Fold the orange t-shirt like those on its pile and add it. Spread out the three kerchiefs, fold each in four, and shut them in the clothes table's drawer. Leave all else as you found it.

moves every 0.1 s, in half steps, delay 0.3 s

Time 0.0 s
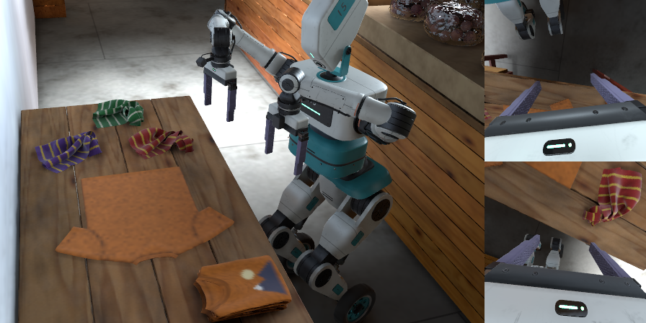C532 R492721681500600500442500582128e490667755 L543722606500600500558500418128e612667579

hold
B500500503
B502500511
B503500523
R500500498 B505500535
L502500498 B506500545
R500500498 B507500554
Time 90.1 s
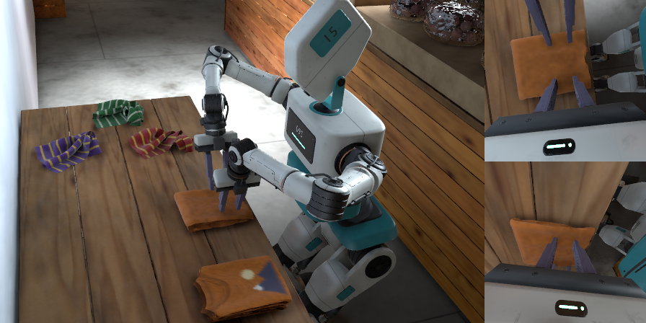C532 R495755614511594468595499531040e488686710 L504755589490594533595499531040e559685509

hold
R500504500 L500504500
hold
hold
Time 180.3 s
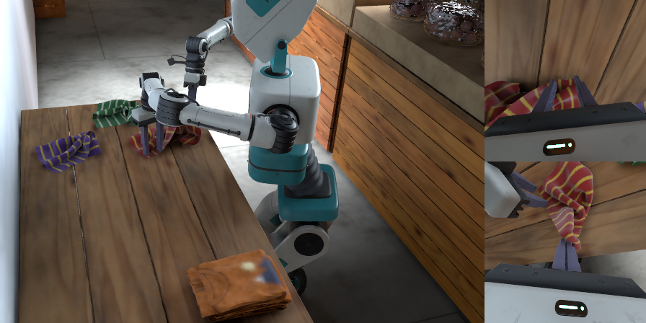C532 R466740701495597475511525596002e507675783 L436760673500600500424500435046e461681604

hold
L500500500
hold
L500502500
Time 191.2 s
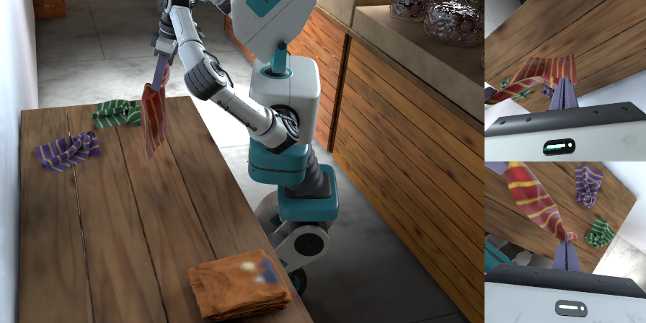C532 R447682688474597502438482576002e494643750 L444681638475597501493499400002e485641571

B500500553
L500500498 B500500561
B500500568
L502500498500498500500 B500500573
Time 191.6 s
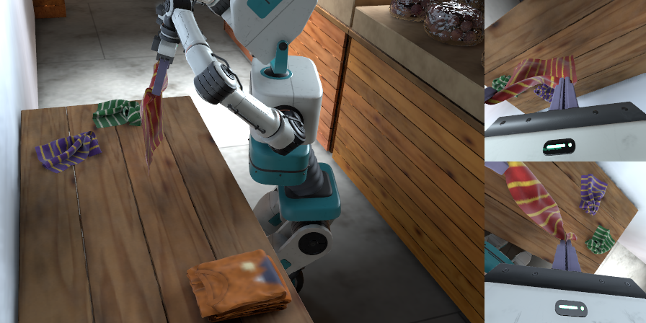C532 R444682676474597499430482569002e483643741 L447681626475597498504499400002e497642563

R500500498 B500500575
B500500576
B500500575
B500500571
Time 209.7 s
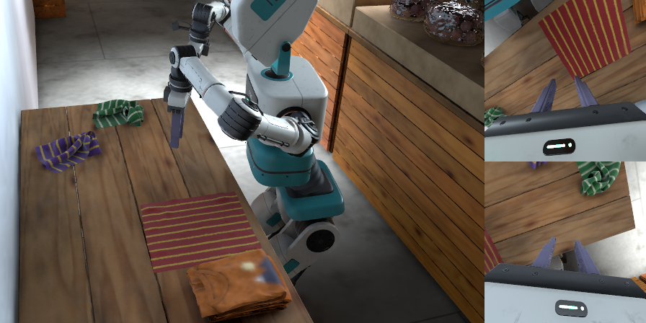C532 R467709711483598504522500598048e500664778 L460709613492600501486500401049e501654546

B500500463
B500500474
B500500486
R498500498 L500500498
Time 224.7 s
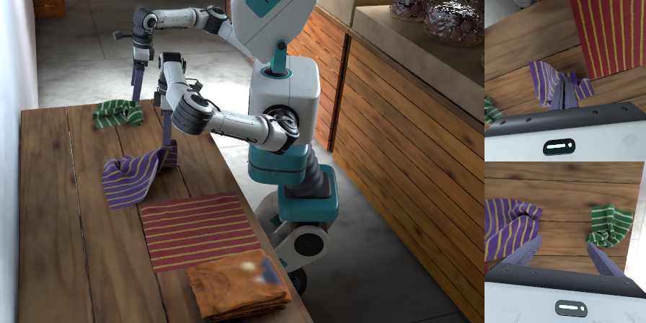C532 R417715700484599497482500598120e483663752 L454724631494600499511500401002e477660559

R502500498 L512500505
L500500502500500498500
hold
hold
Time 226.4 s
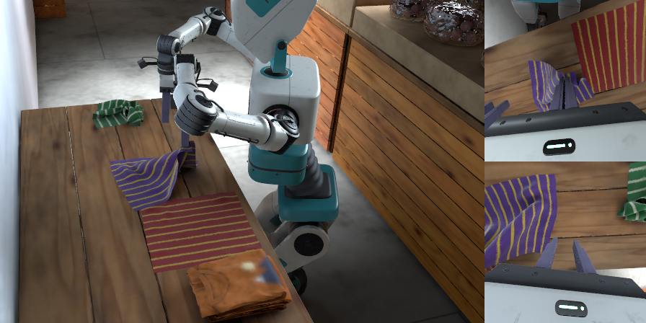C532 R449733681496600500489499599020e481665750 L468725630500600500515500401002e480659556

R545546458500500498495 L509506481508498501500
R545548458 L510508479510498503500
R543546458 L512508479510498503500
R537546463 L512506479508498501500
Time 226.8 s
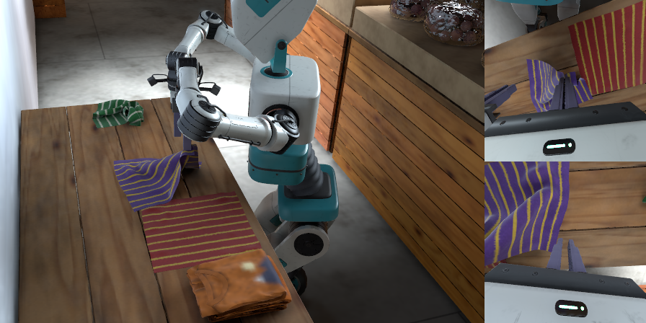C532 R459743672499600500489500599009e478667745 L470726626500600503515503401002e483662550

R530544470498500500491 L509506483508496501500
R519540480 L505504490508496501500
R509536491 L504502494506498502500
R504532498e495510492
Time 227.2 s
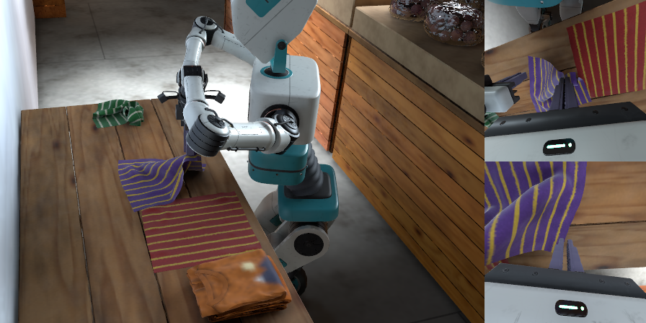C532 R467752665500600500489500599000e475669739 L472727622498600509517510402002e488665543

R500528500
R498524500500500500500
R500522500
R500512500
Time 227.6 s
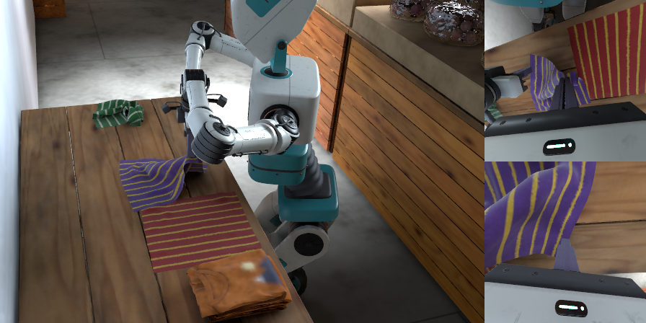C532 R469761663500600500489500599000e473673736 L473728621496599513518514403002e491668539

hold
hold
R500502500 L498500500502500502500
R500504502
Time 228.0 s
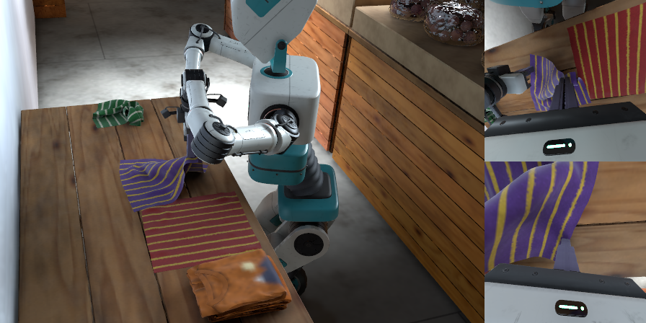C532 R469764663500600500489500599000e472675735 L473728621496599513518513403002e491668539

R498504504 L500502502498500500500
R497504508500498498500 L500504506496500500500
R493504519 L497510512494498498500
R488504527502496500500 L497514518494498498500
R485504533 L496518526494498498500e471484536
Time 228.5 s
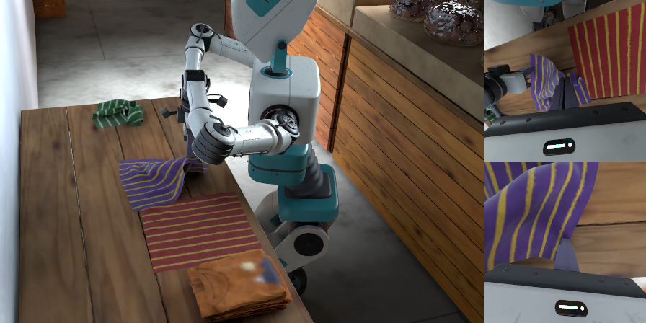C532 R469764663499600500489500599000e472675736 L472728621496599513518514403002e491668539

R481504538500496500500 L496522530494496496500e467484543
R479504542500496500500 L497524532494496496500e467486545
R479504544502496500500 L499526534494498498500
R481504544502496500500 L500526530494498498500
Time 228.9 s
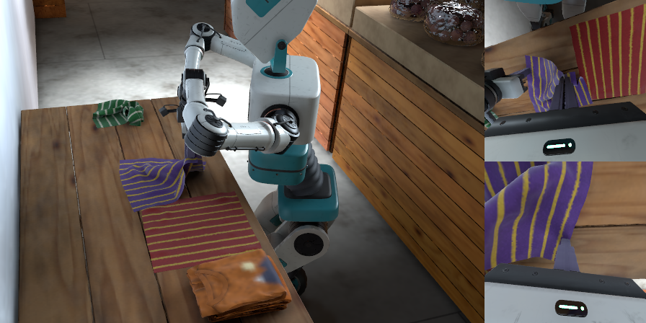C532 R466764669500600500486500599000e474675742 L472731626497600508520508402002e484664548

R481504542500496500500 L502526526494496498500
R485504537500496500500 L506528522496496498500
R489504535502494500500 L508528519
R491504535502494500500 L509528517500498500500
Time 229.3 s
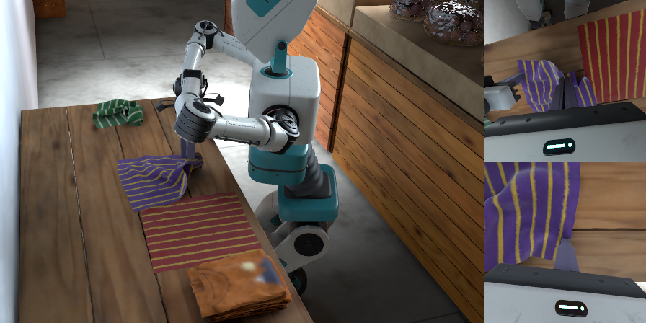C532 R462764678500600499483501599000e477676750 L472737633499600502522503402002e477663558

R491504535502494500500 L511528517500496500500
R493504535502494500500 L511528517500496500500
R495504535502494500500 L511530515500496500500
R498504530500494500500e516496523 L513532515
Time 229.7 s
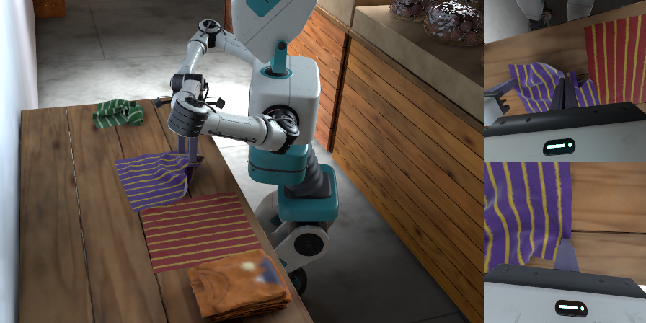C532 R459764685500600499479501598000e480677755 L473743637499600501524501403002e473664563

R504504526500494500500 L513530513500498500500
R510504521502494500500 L515528513502496498500
R511504517502494498500 L517528511502496494500e491510511
R515504515 L517526511503498490500e493512509
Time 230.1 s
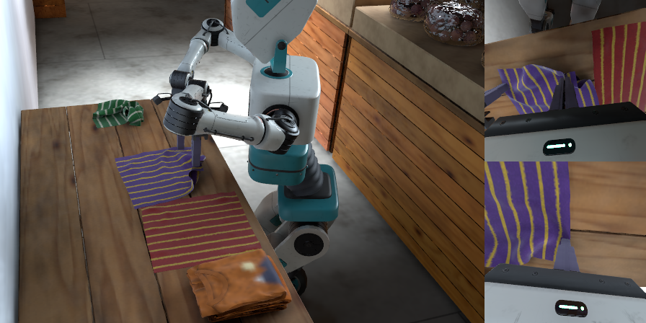C532 R458764691500600499475501597000e483676760 L476750640499600500527500404002e470666568

R517504515500498500500 L519524511505498488500
R519504515502498500500 L521524508505498488500
R521504514502496500500 L521524508503498488500
R521504514 L521524508503496488500
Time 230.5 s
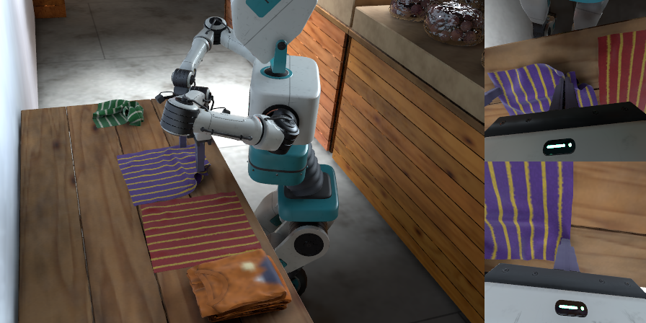C532 R461764694500600499471501596000e485676764 L480756643505600502529501404002e468669569

R521504514500498498500 L521522506503496490500
R515504511 L512512503504498494500
L504506500
hold
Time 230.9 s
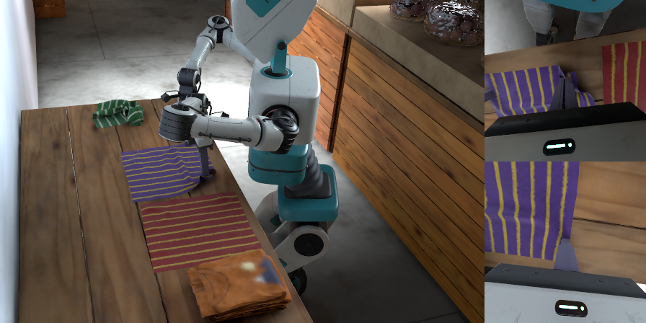C532 R464764697499600500469500595000e487676766 L484761644513599505531500405002e467673570

hold
L506502500
L510504501
L512504503498502500500
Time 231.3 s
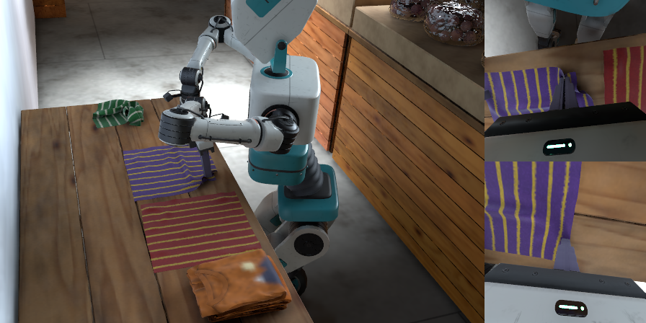C532 R466764698500600500469500595000e488676767 L485762645516599506532501405002e467675569

L514504503
L514504501498500498500
L512502501
L508502501
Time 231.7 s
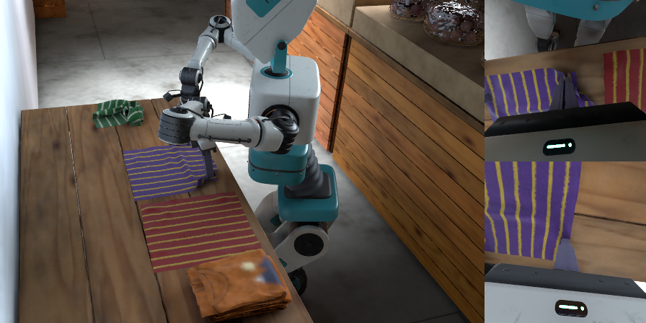C532 R466764698500600500469500595000e488676767 L488763645516599506531500405002e466675570

hold
hold
hold
hold
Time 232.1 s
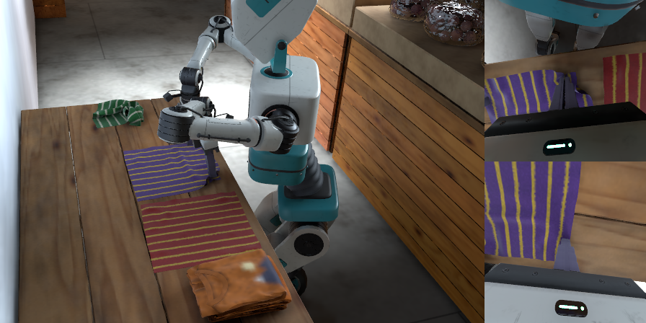C532 R466764698500600500469500595000e488676767 L490763645517598505531500405002e466675571

hold
hold
hold
L500502498500500500507
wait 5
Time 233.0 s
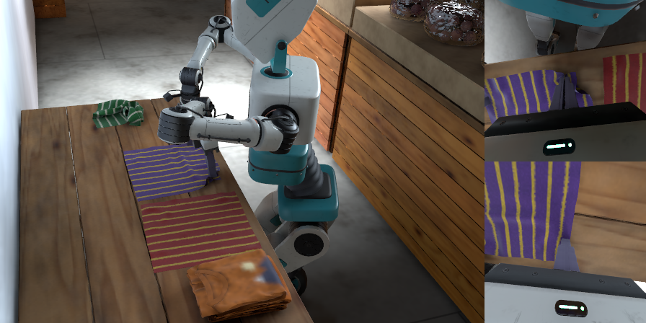C532 R466764698500600500469500595000e488676767 L490763645517598505531500405008e466675571

L500500498500500500508
L502502496
L504504494500500500508
L503504492
L503504490498500500508
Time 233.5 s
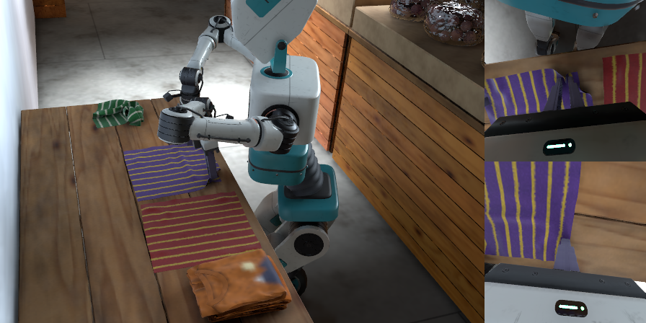C532 R466764698500600500469500595000e488676767 L490763645517598505531500405016e466675570

L503504490
L503502490500500500508
L503502490
L503504490500500500509
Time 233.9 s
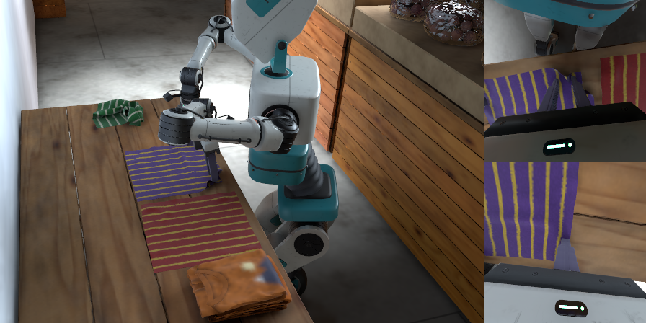C532 R466764698500600500469500595000e488676767 L490763644516599505531500405032e466675569

L503504488
L503502488
L503504488
L501504492
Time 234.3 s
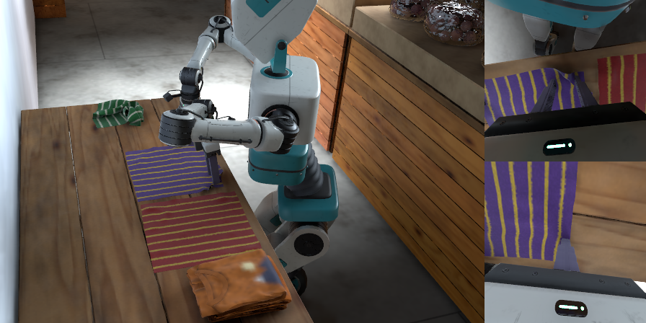C532 R466764698500600500469500595000e488676767 L491763642516599505531500405048e467675567

hold
L500502498
hold
hold
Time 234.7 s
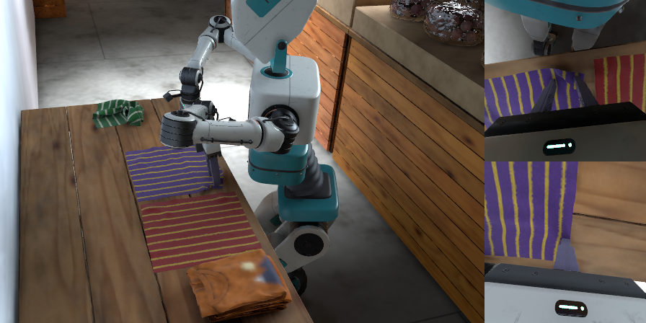C532 R466764698500600500469500595000e488676767 L492763640516599505531500405048e468675565

hold
L500502500504500500500
L500500500508500501500
L500500500512500503500
L500500500512500503500
L504502500
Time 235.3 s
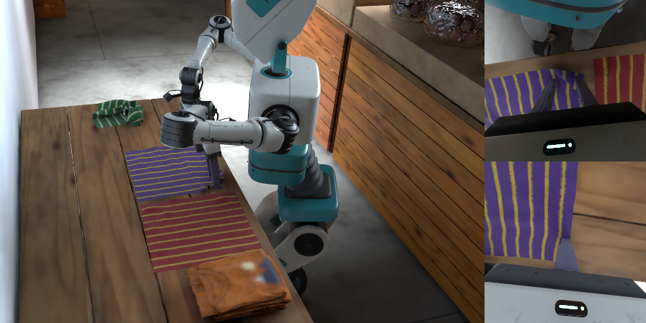C532 R466764698500600500469500595000e488676767 L492763640516598507531502405048e469676563

L508504499
L516504497
L520502496
L522502496
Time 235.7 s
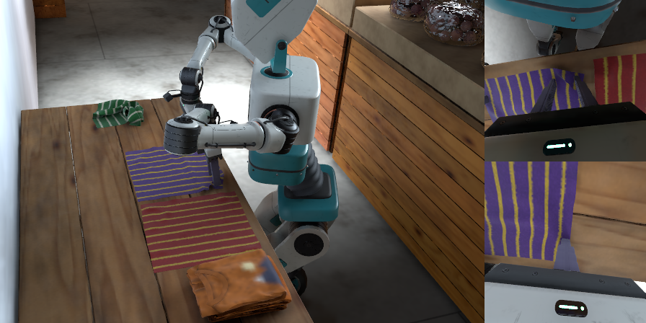C532 R466764698500600500469500595000e488676767 L492763640514598513531508405048e471676560

L522500496
L518500497
L510502499
hold
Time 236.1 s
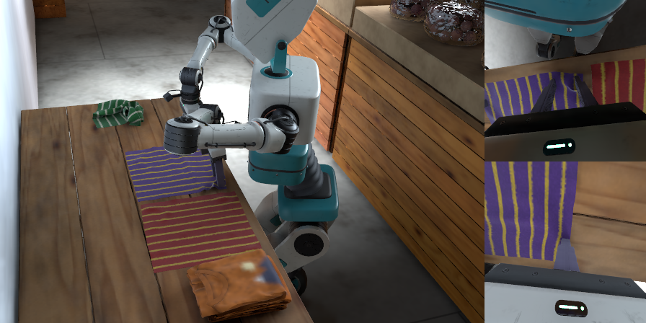C532 R466764698500600500469500595000e488676767 L496763639514598513531508405049e471676559

hold
hold
R502490502 L500488500
R502478502 L500476500
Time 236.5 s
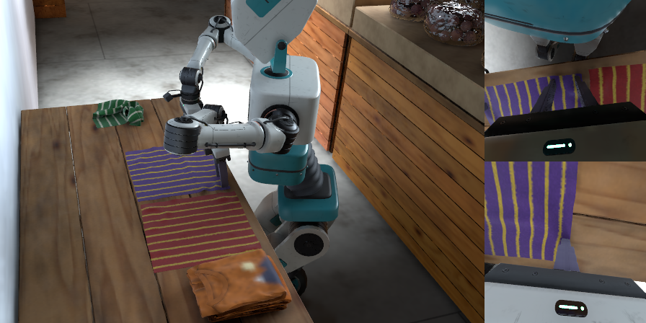C532 R466764698500600500469500595000e488676767 L498763638514598513531508405049e471676559

R498466500 L500468500
R498464500 L500470500e510474497
R500476500 L500482500e510460505
R500492500 Le511452511
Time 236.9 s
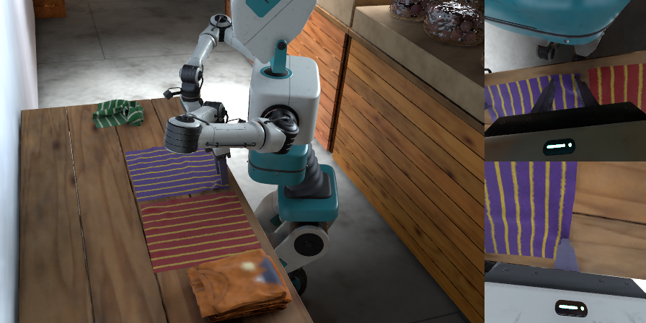C532 R466759698500600500469500595000e489675768 L498758638514598513531508405049e472674558

Le513448515
Le516446519
Le518444521
R500500500500498502512 L500498500e520444523
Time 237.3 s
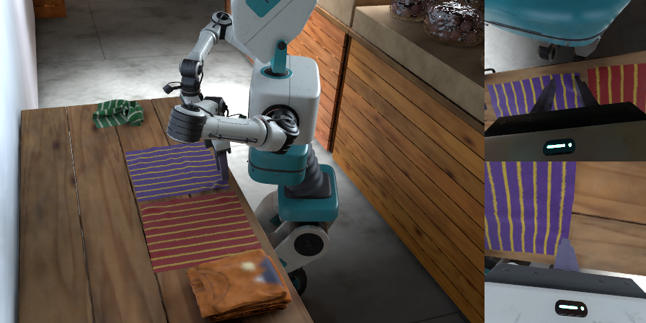C532 R466756698500600500469500595000e490673768 L498756638514598513531508405049e475664560

R496486502500498504500 L498486498498500502500e519456515
R489464507499500508524 L496470496494500504500e516470503
R481448512497500510500 L491458493494500504500e521478492
R473440516497500510514 L487452489494500502500e525480486
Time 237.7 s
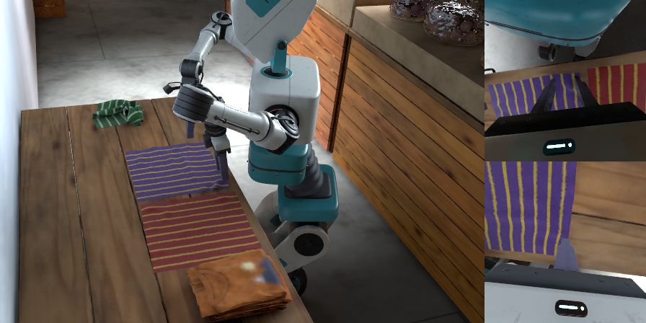C532 R466756698499600500468500595000e490673768 L498755638514598513531508405049e478655564

R466436523497500510500 L485446487492500503500
R458432527497500510511 L483442485492500503497
R454426532497500510500e529480516 L479438484494500504500
R449420534497500510500e527480512 L476436482494500504500
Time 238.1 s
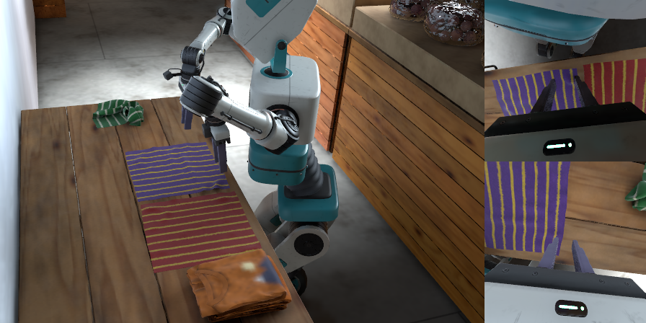C532 R460743702491600497468500595035e496669772 L495744636511599508531504405049e484648562

R464442525498500506500e517486507 L485454487494500502500
R485478511 L494482494
L498498498
hold
